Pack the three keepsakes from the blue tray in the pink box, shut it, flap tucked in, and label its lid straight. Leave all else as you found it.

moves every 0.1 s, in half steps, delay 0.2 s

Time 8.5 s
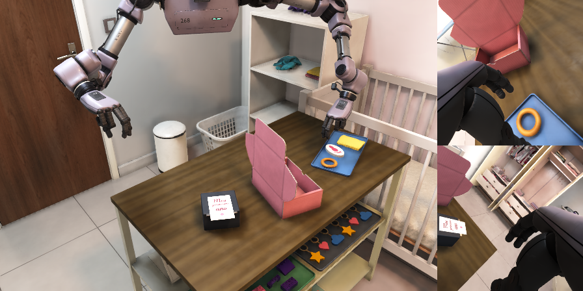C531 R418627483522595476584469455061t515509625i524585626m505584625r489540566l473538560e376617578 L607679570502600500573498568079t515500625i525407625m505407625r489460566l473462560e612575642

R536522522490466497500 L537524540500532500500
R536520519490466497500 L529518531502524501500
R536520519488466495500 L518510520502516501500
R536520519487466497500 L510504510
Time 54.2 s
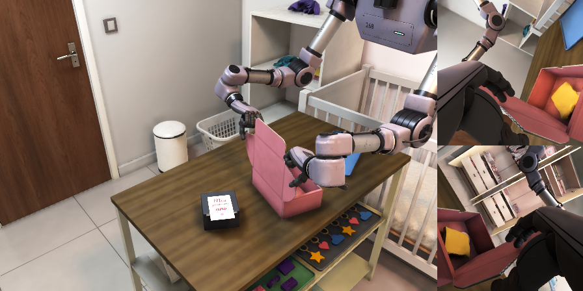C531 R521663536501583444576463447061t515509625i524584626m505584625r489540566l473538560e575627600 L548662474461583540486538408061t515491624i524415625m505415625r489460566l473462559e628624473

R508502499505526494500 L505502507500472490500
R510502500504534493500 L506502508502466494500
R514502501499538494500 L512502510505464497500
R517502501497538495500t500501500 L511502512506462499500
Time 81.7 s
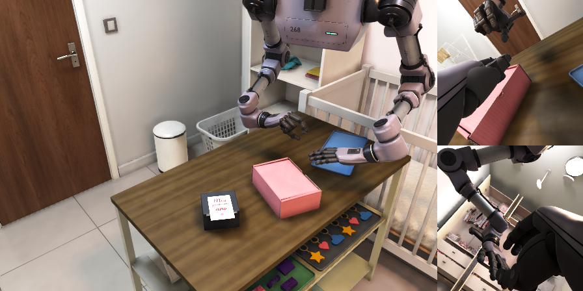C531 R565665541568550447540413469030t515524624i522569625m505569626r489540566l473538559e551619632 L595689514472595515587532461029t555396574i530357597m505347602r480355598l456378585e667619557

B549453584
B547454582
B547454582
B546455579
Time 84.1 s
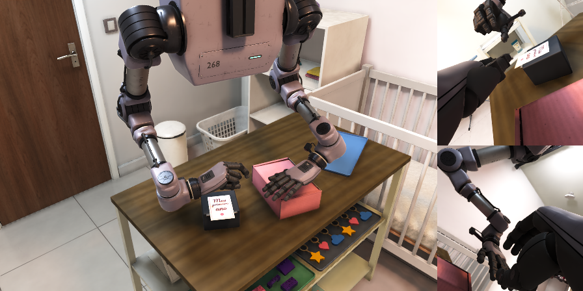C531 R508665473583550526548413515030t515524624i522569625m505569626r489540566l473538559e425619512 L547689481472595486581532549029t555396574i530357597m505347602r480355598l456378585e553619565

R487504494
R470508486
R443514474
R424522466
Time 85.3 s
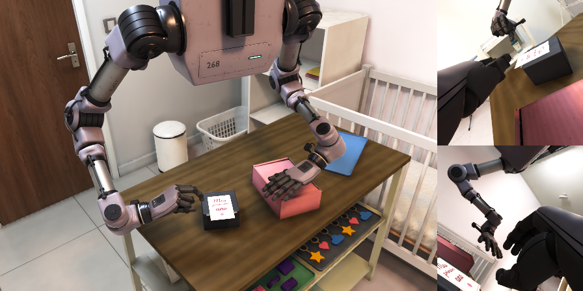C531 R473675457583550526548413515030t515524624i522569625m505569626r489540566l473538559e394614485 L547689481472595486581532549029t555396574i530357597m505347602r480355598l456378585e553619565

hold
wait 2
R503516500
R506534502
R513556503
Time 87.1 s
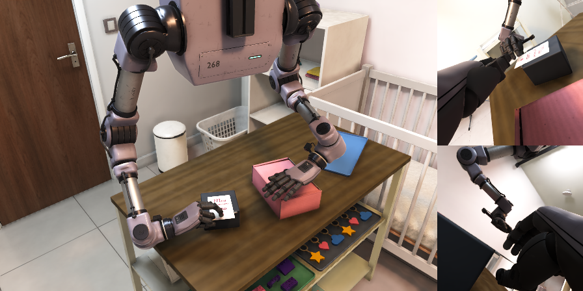C531 R488694462583550526548413515030t515524624i522569625m505569626r489540566l473538559e417628486 L547689481472595486581531549029t555396574i530357597m505347602r480355598l456378585e553619565

hold
R498500499t500501500i500499500m500497499
Rt500504500i500495500m500494499
hold
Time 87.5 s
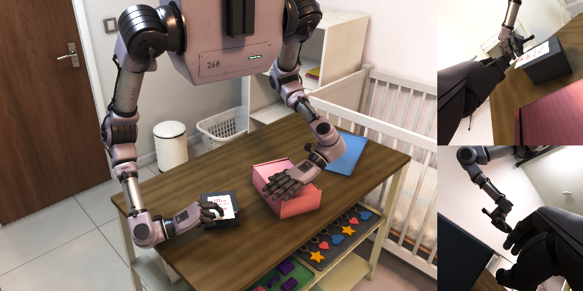C531 R488694462583550526548413515030t515524624i522569625m505569626r489540566l473538559e417628486 L547689481472595486581532549029t555396574i530357597m505347602r480355598l456378585e553619565

Rt500504500i500495500m500495500
Rt500503500i500495500m500496500
Rt500503500i500495500m500496500
Rt500503500i500495500m500495500
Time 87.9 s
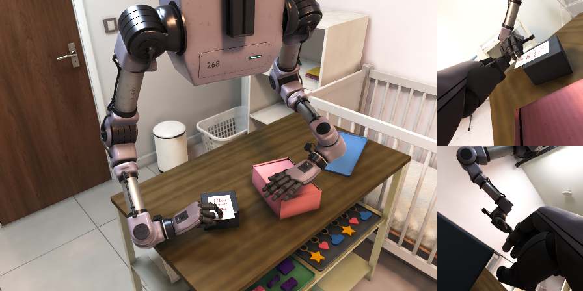C531 R488694462583550526548413515021t515528624i522564625m505563625r489540566l473538559e417628486 L547689481472595486581532549029t555396574i530357597m505347602r480355598l456378585e553619565

Rt500504500i500495500m500496500
Rt500504500i500495500m500495500
Rt500504500i499495500m500495500
Rt500504500i499494500m500495500
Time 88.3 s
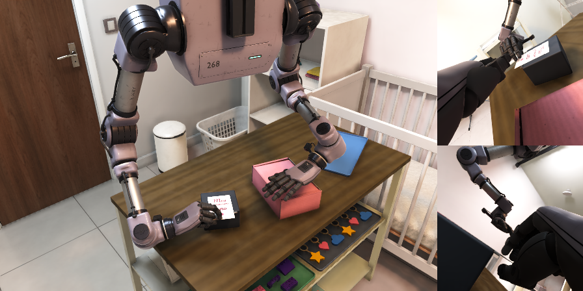C531 R488694462583550526548413515012t515531624i521558625m505558625r489540566l473538559e417628486 L547689481472595486581532549029t555396574i530357597m505347602r480355598l456378585e553619565

Rt500504500i500499500m500501500
Rt500504500i500500499m500501499
Rt500504500
Rt500504500
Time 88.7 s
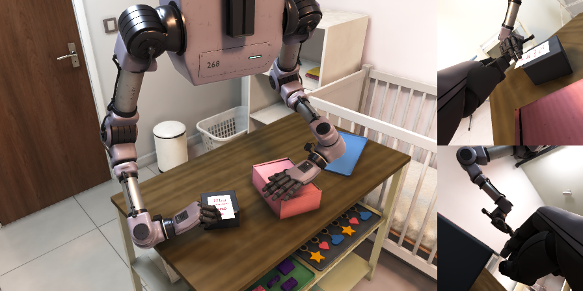C531 R488694462583550526547413515004t515536624i521555626m505555626r489540566l473538559e417628486 L547689481472595486581532549029t555396574i530357597m505347602r480355598l456378585e553619565

Rt500504500
Rt500501500
Rt500504498i500496499m500498499r500500499l500500499
Rt501508497i499494498m500496498r500500497l500500497
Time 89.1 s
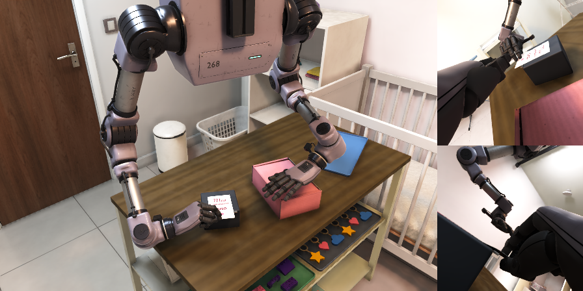C531 R488694462583550526548413515001t515540624i521556626m505556625r489540566l473538559e417628486 L547689481472595486581532549029t555396574i530357597m505347602r480355598l456378585e553619565

Rt501509496i499493498m500495498
Rr500500497
Rr500500497l500500498
Rl500500498
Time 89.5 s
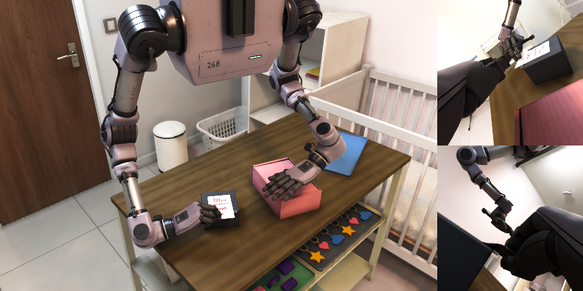C531 R488694462583550526548413515000t516543623i521556626m505555624r489540563l473538557e417628486 L547689481472595486581532549029t555396574i530357597m505347602r480355598l456378585e553619565

Rt500507498r500500497l500500498
Ri499493497r500501497l500501498
Rl500501498
R501494498r500501498l500501498
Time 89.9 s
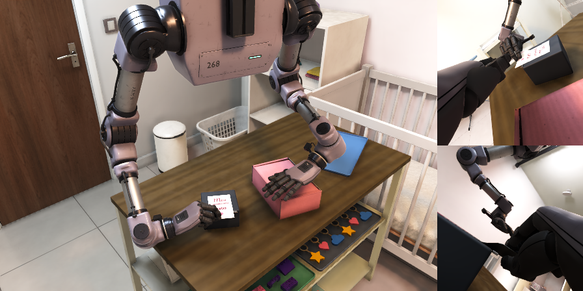C531 R488694462583550526547413515000t516543623i521556626m505554624r489540560l473538555e417628486 L547689481472595486581532549029t555396574i530357597m505347602r480355598l456378585e553619565

R503486497r500501498l500501498
R501472496
R501458493r500501499l500501499
R501454493
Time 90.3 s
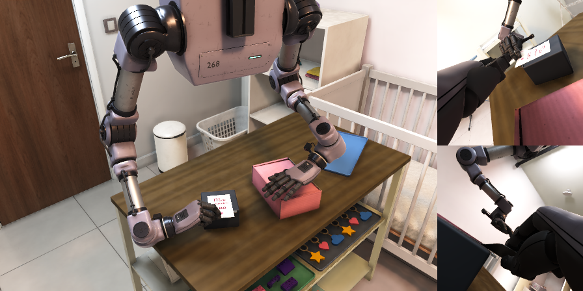C531 R488692462583550526548413515000t516543623i521555625m505554624r488541557l473539552e416627487 L547689481472595486581532549029t555396574i530357597m505347602r480355598l456378585e553619565

R502452491
R509452492
R517454498
R533456517502500501500
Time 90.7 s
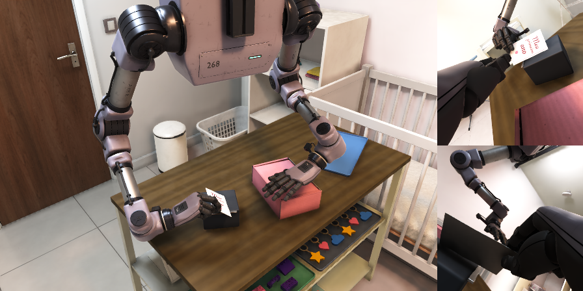C531 R488683460582550526548414515000t515543623i521555625m505554624r488542556l472540551e410623490 L547689481472595486581532549029t555396574i530357597m505347602r480355598l456378585e553619565

R550458531
R561454527500502500500
R562448507
R556442479
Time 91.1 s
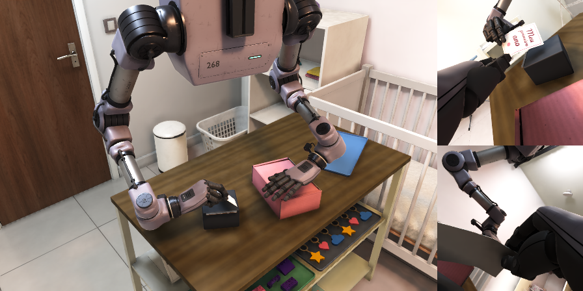C531 R495673463582551526549414515000t515543623i521555625m505554624r488542556l472540551e411621497 L547689481472595486581532549029t555396574i530357597m505347602r480355598l456378585e553619565

R549444460500500497500
R531468453
R513496459
R499514473
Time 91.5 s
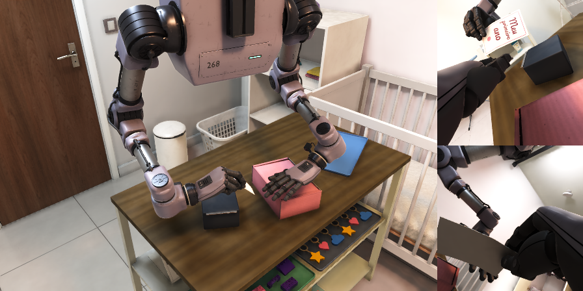C531 R508661460582551525548414515000t515543623i521555625m505554624r488542556l472540551e420622503 L547689481472595486581531549029t555396574i530357597m505347602r480355598l456378585e553619565

R494522485501500498500
R495516493
R498506499500498500500
hold
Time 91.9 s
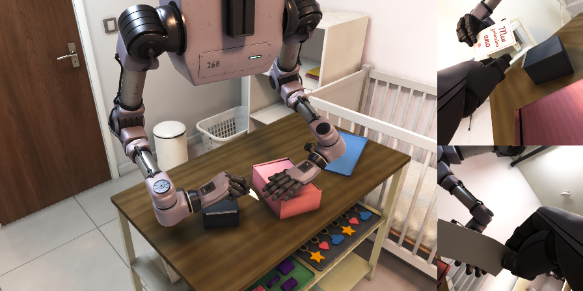C531 R509662454583550526548413515000t515543623i521555625m505554624r488542556l472540551e421626496 L547689481472595486581532549029t555396574i530357597m505347602r480355598l456378585e553619565

hold
hold
B500500503
B501500509
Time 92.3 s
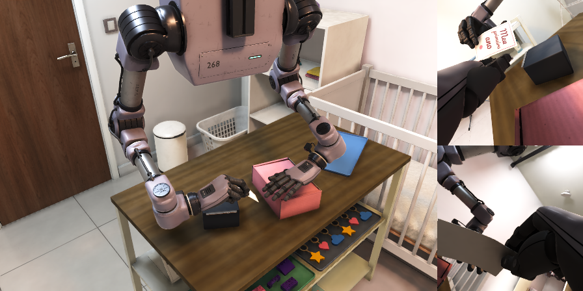C531 R509663453583550527547413515000t515543623i521555625m505554624r488542556l472540551e421626496 L547689481472595486581532549029t555396574i530357597m505347602r480355598l456378585e553619565

B502500515
B503500521
B503500527
B504500533
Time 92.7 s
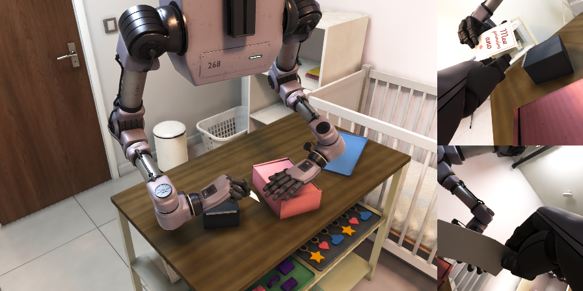C531 R510663453582550529547413516000t515543623i521555625m505554624r488542556l472540551e421626494 L547689482472595485580532551029t555396574i530357597m505347602r480355598l456378585e551619566

B505500540
B505500544
B506500549
B507500554
